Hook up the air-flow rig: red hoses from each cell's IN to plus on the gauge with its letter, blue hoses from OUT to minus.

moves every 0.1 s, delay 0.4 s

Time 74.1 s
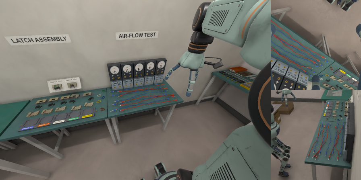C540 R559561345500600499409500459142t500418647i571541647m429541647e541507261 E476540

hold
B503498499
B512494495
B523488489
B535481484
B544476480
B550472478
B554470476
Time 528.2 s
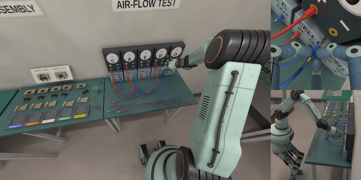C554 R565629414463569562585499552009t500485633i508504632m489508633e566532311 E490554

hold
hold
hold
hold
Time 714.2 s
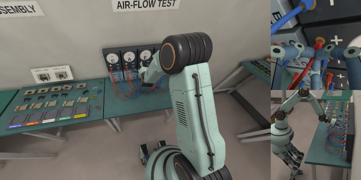C554 R515630413494534594567432529002t500489633i505503630m490505633e533535313 E490554

R499501516
Rt500510496i491494495m513493493
Rt500510495m514493492
Rt500511495i490494494m515492492
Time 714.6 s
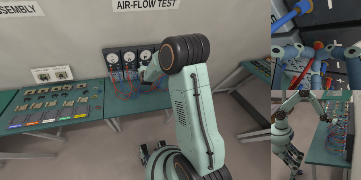C554 R515630416494534594567432529003t500489632i505503630m489506632e533536314 E490554

R499501515t500511494i489493493m515492491
R499501512t500512494m516491490
R500501508i488493492
R501501505t500513493i487492491m517491489
R501501501t500511494i489494493m515492491
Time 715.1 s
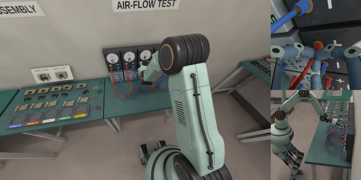C554 R515630417494534594567432530003t500489632i505503630m489506632e533536314 E490554

R502501498t500510495i491495494m513493492
R502501496t500508495i492495495m512494493
R502502496i494496496m511494493
R502501496t500507495m510495493
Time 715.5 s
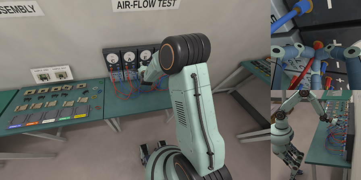C554 R515630415493534594567432529003t500489633i505503631m490505633e533535313 E490554

Rt500502496i499499497m505497494
Rt500495498i507504500m497502497
Rt500489499i513508501m492505498
Rt500489499i513508502m490505499
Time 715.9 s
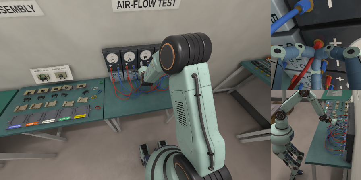C554 R515630414493533594567431529002t500490634i505503632m490505635e533535312 E490554

hold
Rt500497500m496502500
hold
hold
hold
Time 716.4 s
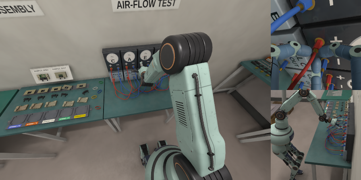C554 R516630413494533594567432529019t500481633i514508632m485509632e533535312 E490554

hold
R500499498
R501495496t500495500i505503500m495503501
R501489495t500488503i516509508m485509509
R501482493501499501500t500484510i518510513m483510513
R502474487502499501500t500483512i515508511m486508511
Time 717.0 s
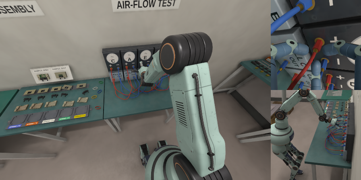C554 R516630413494533594567432529027t500478633i518511633m481511632e533535312 E490554

R506470481502500500500t500489509
R517475474500502500500
R529484470498504499500
R539491473498506498500
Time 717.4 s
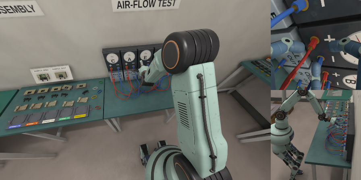C554 R516626411493533594567432529052t500468636i530518640m470517640e534531309 E490554

R545495477498507498500
R548496480498508499500
R549497481498509499500
R549498482498510498500
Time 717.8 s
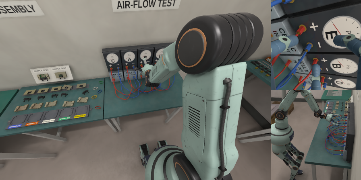C554 R523615400495533594567431527070t500457646i537521645m463522645e539521298 E490554

R549498482498510498500
R550497482498510498500
R550497482498511498500
R549498482499511498500
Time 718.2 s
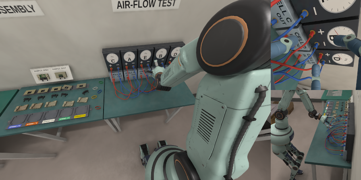C554 R544613391506535593569431521070t500457645i537521645m463522645e545515291 E490554

R548499483499511498500
R547498484499511498500
R545498484500511498500
R540499485500510499500
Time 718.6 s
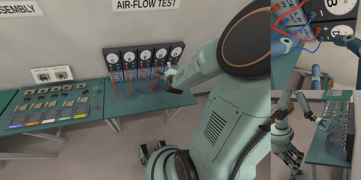C554 R565612383521537590570429513070t500457645i537521645m463522645e550512285 E490554

R534499488499508499500
R526498491499506499500
R518499494500505499500
R509500497
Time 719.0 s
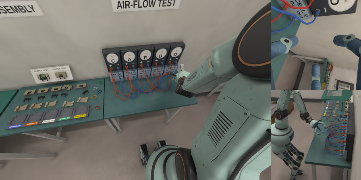C554 R586612375535537586569428503070t500457645i537521645m463522645e554511283 E490554

hold
hold
R500500500
hold
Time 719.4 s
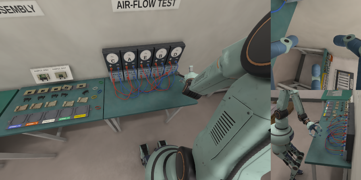C554 R598611371543537582568427497070t500457645i537521645m463522645e556511282 E490554

hold
hold
hold
hold
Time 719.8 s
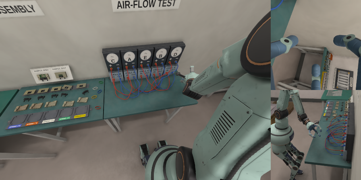C554 R599611371544537582568427497070t500457645i537521645m463522645e556511282 E490554

hold
hold
hold
hold
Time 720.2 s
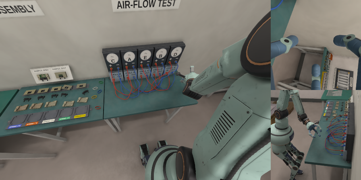C554 R599611371544537582568427496070t500457645i537521645m463522645e556511282 E490554

done
